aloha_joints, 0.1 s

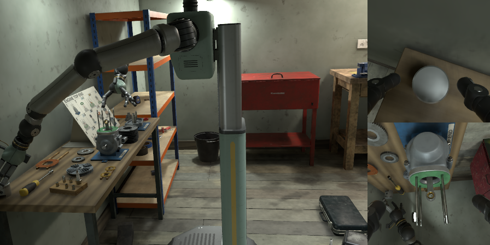R joints 86 60 -106 109 -38 22 -37, 489 -129 228, 0 71 -70, -100 0 0, 100, tips 0 -60 145, 23 102 129, 0 58 147, -23 103 129. L joints 79 36 -124 52 -25 -9 -138, 764 440 75, 56 17 -81, 27 -96 -2, 65, tips 0 42 145, 23 -99 132, 0 -40 147, -23 -102 129. Torso joints 831. Base. Camera -113 1534 596, 14 -95 -27, -99 -13 -5
[1.384, 0.624, -2.164, 0.909, -0.443, -0.152, -2.409, 0.51, 0.000, 0.042, 0.145, 0.023, -0.099, 0.132, 0.000, -0.040, 0.147, -0.023, -0.102, 0.129, 1.501, 1.048, -1.842, 1.909, -0.657, 0.376, -0.647, 0.79, 0.000, -0.060, 0.145, 0.023, 0.102, 0.129, 0.000, 0.058, 0.147, -0.023, 0.103, 0.129, 0.831, 0.000, 0.000, 0.000]

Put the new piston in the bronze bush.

[1.338, 0.595, -2.164, 0.849, -0.412, -0.137, -2.411, 0.51, 0.000, 0.042, 0.145, 0.023, -0.102, 0.129, 0.000, -0.041, 0.147, -0.023, -0.103, 0.130, 1.501, 1.049, -1.842, 1.909, -0.656, 0.376, -0.647, 0.79, 0.000, -0.059, 0.145, 0.023, 0.102, 0.129, 0.000, 0.058, 0.147, -0.023, 0.103, 0.128, 0.831, 0.000, 0.000, 0.000]
